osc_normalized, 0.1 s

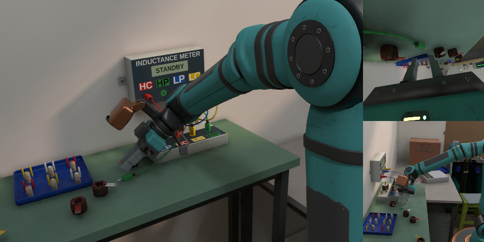R 681 -11 51, 36 67 -65, -88 47 0, 30. Camera -63 362 488, 74 -56 -37, -62 -78 -6

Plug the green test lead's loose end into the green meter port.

[-0.003, -0.002, -0.019, -0.001, 0.000, 0.007, 0.45]
